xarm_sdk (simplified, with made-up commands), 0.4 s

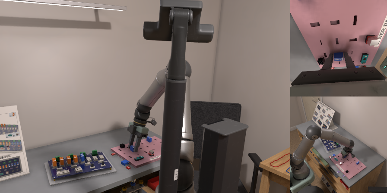R 472 -129 30, 0 28 -96, -100 0 0, 37. Base. Camera -530 623 625, 75 -61 -25, -62 -78 4
arm.set_servo_cartesian([472.1, -129.0, 29.8, 179.7, 16.1, -90.2])
arm.set_gripper_position(284)
base.move(0.0, 0.0, 0.0)

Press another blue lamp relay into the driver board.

arm.set_servo_cartesian([472.1, -129.0, 28.8, 179.7, 16.1, -90.2])
arm.set_gripper_position(0)
base.move(0.0, -0.2, 0.0)
